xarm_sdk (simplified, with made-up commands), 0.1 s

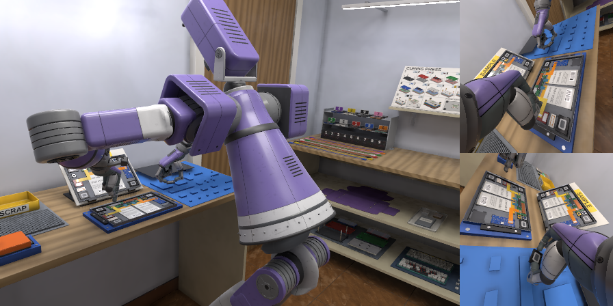R 456 -48 840, -5 -5 -100, 52 85 -7, 17, tips 17 24 107, 17 68 108, 6 45 66, -10 41 59. L 372 246 877, 0 0 -100, -71 71 0, 0, tips 21 -44 80, 18 -48 125, 7 -43 74, -10 -40 66. Base. Camera -573 756 1316, 64 -72 -25, -74 -67 5
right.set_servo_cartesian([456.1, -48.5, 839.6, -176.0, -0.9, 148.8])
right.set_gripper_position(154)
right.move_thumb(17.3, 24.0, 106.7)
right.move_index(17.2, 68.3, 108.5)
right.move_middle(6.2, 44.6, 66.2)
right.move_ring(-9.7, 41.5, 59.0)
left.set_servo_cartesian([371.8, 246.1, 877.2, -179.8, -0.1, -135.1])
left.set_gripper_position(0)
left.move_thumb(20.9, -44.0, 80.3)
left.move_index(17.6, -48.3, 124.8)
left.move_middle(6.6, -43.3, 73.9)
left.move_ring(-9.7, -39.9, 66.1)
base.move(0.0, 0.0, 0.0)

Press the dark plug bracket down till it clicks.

right.set_servo_cartesian([421.1, -15.9, 840.7, -175.4, -1.1, 158.8])
right.set_gripper_position(19)
right.move_thumb(16.9, 26.1, 105.3)
right.move_index(17.5, 63.2, 106.8)
right.move_middle(6.2, 44.6, 66.1)
right.move_ring(-9.7, 41.5, 58.9)
left.set_servo_cartesian([371.9, 246.2, 877.0, -179.8, -0.1, -135.1])
left.move_thumb(21.8, -44.3, 80.4)
left.move_index(17.3, -49.0, 124.9)
left.move_middle(6.6, -43.3, 73.8)
left.move_ring(-9.4, -40.6, 66.3)
